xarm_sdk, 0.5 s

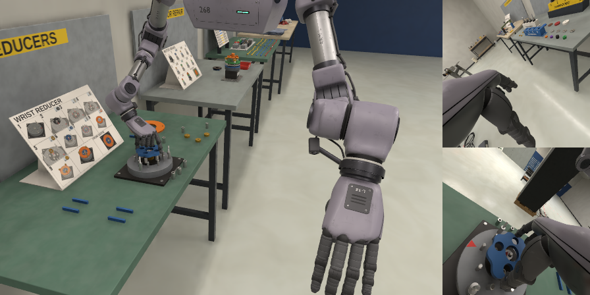R 102 -306 94, 1 2 -100, -6 100 2, 59, tips 14 -3 125, 25 97 126, 5 45 62, -12 43 56, -28 40 51. L 592 425 300, 0 0 -100, -100 0 0, 96, tips 15 12 123, 26 -105 124, 5 -106 125, -16 -106 122, -40 -102 103. Base. Camera 1010 416 692, -81 -36 -46, -42 91 3
right.set_servo_cartesian([101.8, -306.1, 93.9, 179.1, 0.5, -176.6])
right.set_gripper_position(525)
right.move_thumb(14.0, -3.1, 124.5)
right.move_index(25.1, 97.1, 126.2)
right.move_middle(5.0, 45.4, 62.4)
right.move_ring(-11.8, 42.7, 55.9)
right.move_little(-27.7, 39.9, 51.3)
left.set_servo_cartesian([592.4, 424.8, 299.9, -180.0, 0.0, -90.0])
left.set_gripper_position(850)
left.move_thumb(15.0, 12.0, 123.1)
left.move_index(25.9, -105.4, 124.4)
left.move_middle(5.0, -106.2, 125.3)
left.move_ring(-16.1, -106.3, 121.7)
left.move_little(-39.7, -102.0, 103.2)
base.move(0.0, 0.0, 0.0)

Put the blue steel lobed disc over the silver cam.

right.set_servo_cartesian([100.5, -306.1, 88.8, 178.9, 0.2, -176.0])
right.set_gripper_position(388)
right.move_thumb(20.0, 40.9, 121.1)
right.move_index(21.2, 55.1, 123.2)
right.move_middle(5.0, 45.4, 62.3)
right.move_ring(-11.7, 42.7, 55.8)
right.move_little(-27.4, 39.9, 51.7)
left.set_servo_cartesian([592.5, 424.7, 299.9, -180.0, 0.0, -90.0])
base.move(-0.2, 0.1, 0.0)
